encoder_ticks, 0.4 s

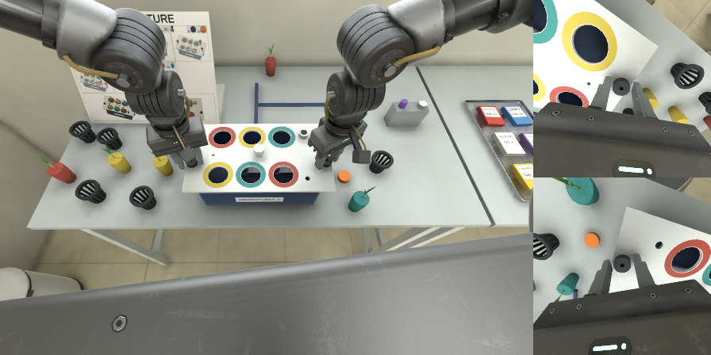R joints 105 28 -114 127 -69 0 165, 416 -194 958, 0 0 -100, -38 92 0, 37. L joints 114 13 -128 117 -52 7 -162, 453 137 958, 0 0 -100, -18 98 0, 35. Torso joints 765. Base. Camera 116 -8 1443, 49 -6 -87, -12 -99 0
3243,2364,750,3498,1267,2054,3921,37,3340,2201,591,3378,1456,2129,209,35,765,0,0,2048

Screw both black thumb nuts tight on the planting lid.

3242,2364,750,3497,1266,2053,3727,35,3330,2208,607,3375,1437,2129,399,35,765,0,0,2048
